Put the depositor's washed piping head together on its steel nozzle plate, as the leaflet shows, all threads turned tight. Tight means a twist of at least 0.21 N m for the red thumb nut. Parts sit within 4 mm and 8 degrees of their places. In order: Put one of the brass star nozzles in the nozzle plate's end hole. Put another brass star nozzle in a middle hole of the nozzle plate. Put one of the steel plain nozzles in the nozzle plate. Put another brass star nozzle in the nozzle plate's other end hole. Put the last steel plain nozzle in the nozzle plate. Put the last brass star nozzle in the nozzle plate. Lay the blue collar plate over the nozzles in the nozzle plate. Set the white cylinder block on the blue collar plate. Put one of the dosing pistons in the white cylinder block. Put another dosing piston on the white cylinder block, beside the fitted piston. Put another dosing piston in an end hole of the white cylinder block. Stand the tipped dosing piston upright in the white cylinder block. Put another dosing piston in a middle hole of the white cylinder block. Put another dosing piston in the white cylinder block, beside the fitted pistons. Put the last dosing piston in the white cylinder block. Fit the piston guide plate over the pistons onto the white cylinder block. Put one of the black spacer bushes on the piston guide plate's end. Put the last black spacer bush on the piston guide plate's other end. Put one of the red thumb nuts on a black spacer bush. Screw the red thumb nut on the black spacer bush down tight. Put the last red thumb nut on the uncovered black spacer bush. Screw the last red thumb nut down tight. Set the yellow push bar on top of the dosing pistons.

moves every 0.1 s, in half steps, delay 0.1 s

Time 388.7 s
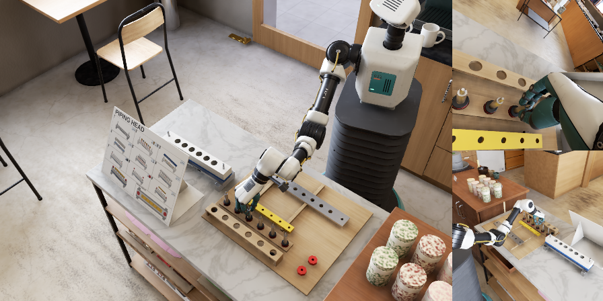C546 R498821482500600501413500451006t515534625i524555626m506555626r490540566l478539560e563801555

Rt500506498i499496499m500499499
Rt501512497i499494499m500499498r500500498l501500498
Rr500500497
R503488502m500497498l501500497
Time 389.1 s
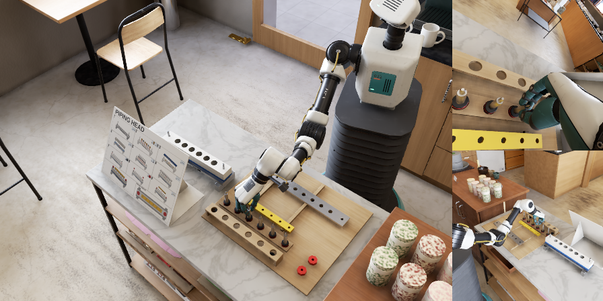C546 R498821482500600501413500451004t515535624i524555626m506555625r490540565l479539559e563801555

R503480502t501508498i498494498r500500497
R503468499r500500497l500500498
R503460499l500500498
R503452502r500500497l500500498
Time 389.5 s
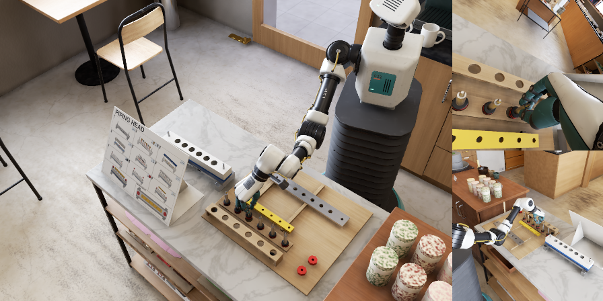C546 R498817482500600500413500451004t515535625i524555626m506555625r490540562l479539556e563800554

R503452502
R502466501t502508498r500501497l500501498
hold
hold
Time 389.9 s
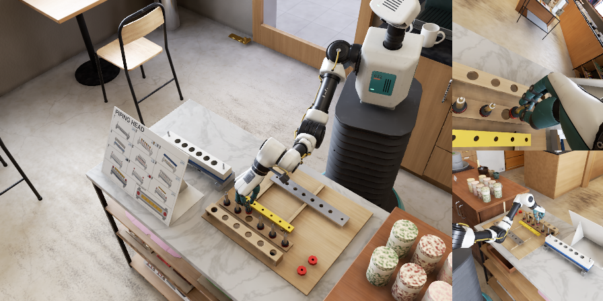C546 R498810482500600501413500451004t515535625i524555626m506554625r491541559l479540553e562797552

Rr499501499l500501499
hold
R496480510
R487458525
R470440543500502500500
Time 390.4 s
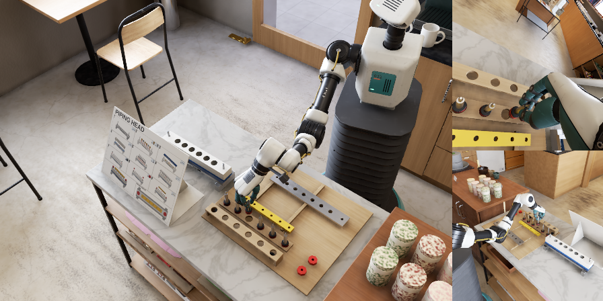C546 R498810482500600501413500451004t515535625i524555626m506554625r490542557l478541552e561797552

R456434562500504500500
R445444576500506500500
R439464585501506498500
R436482590501506498500
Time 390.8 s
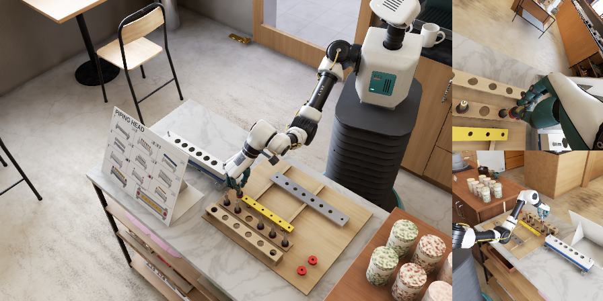C546 R489798494500600500412500453004t515535625i524555626m506554625r490542557l478541552e552795556

R436488590501506498500i499493497m500498499r500501499
R436488590
R436488590500506500500
R435490591500506500500
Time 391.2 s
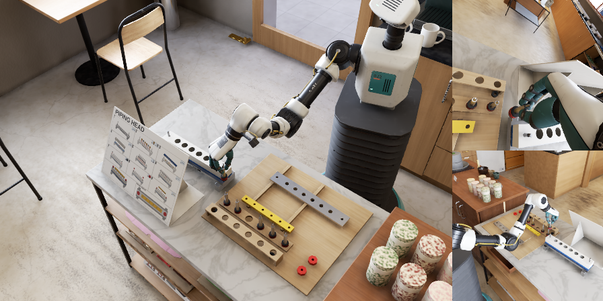C546 R475796512501600501410501457004t515535625i524555626m507554625r490542557l478541552e539795570

R432492592502506501500
R432492592502506501500
R436494590501506498500t502510497l500500499
R436496590501506498500
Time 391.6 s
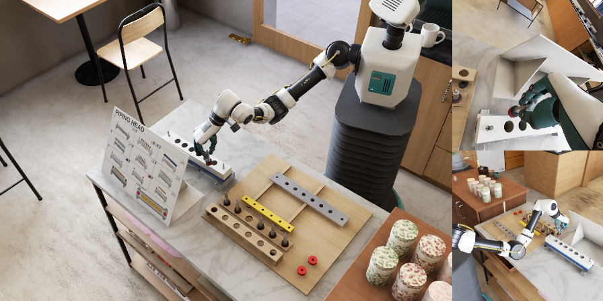C546 R460795531501600502408501461004t515535625i525554626m507554625r490543557l478541552e527793587

R436496590500506500500m499497499
R442502580500506500500t502510497r500501499
R456512562
R475516536t503511497i498492497l500501500
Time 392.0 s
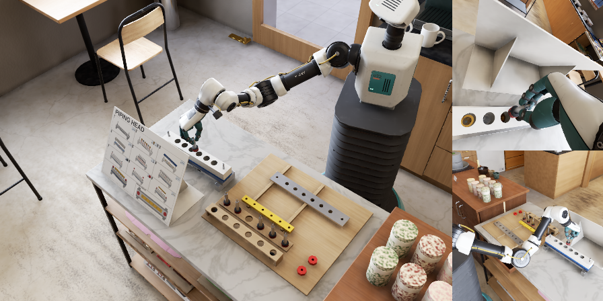C546 R446795550502600502406503465004t515536625i525555626m506554625r490543556l478541551e520786605

R491508518
hold
Ri497492497
hold
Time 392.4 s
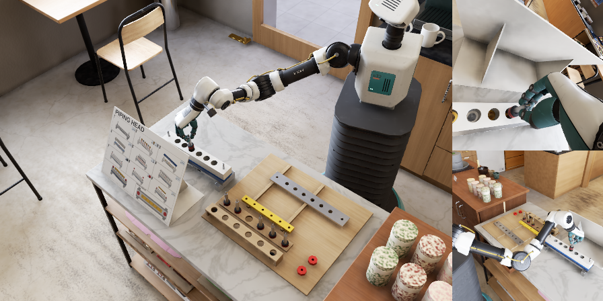C546 R443798554502600502406503465003t515536625i525555626m506554625r490543556l478542551e518785611

R503498502499502502500
R504502505497502505500
R504510505
R505522503
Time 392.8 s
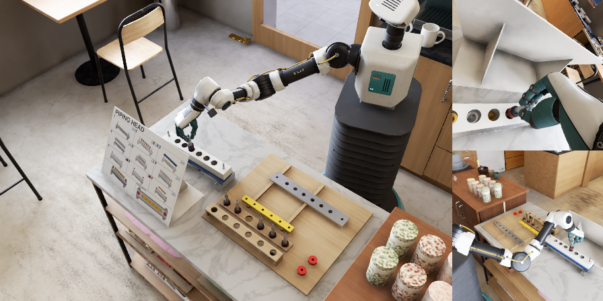C546 R443799555501600501406501466003t515536625i524555626m506554625r490543556l478542551e519785613

R504534500
R504544500
R501548503t501506498i499496498m500499500
R498534503t499500500i499500500m500501501
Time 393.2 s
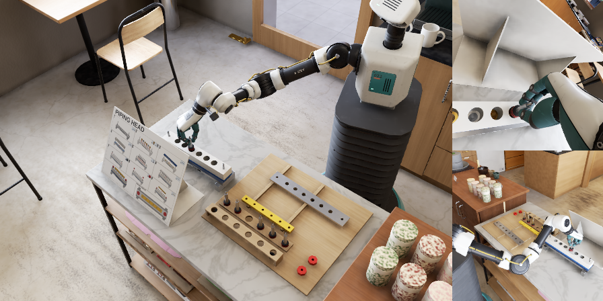C546 R443804554499600500406500466003t516536625i524555626m506552624r490543556l478542551e519787616

R498520503t499498500i500502500m500504501
Rt499497500i500504500m500506501
R503504502t500492499i501513500m500516502r500499502l500499501
Rt500490499i501515500m500520503r500498506l501498505
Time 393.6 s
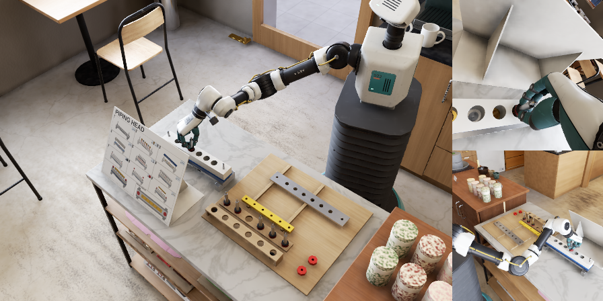C546 R443808555500600500406500466006t515532625i524557626m505551622r490543556l478542551e520788617

Rt500494499i500513499m501522503r500499504l501499503
Rt500499500i499503499m501518503r500497504l501498505
Ri499498500m502513503r500498504l500500503
R504494500t500502500i500501500m501504501r500499505l501499505
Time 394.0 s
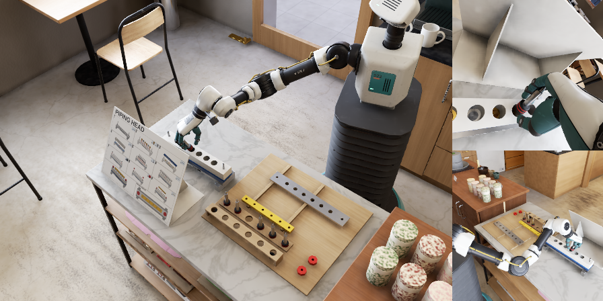C546 R443809555500600501406500466032t515524624i524571625m506572625r490541561l478540555e520788617

R509466496t500506499i499500500m500496500r500500503l501500502
R515442488t500499500i500499500m499496500r500500502l501499502
R534448458t500498500m499495499r500500501
R553476427t500497501i500501501m500498500
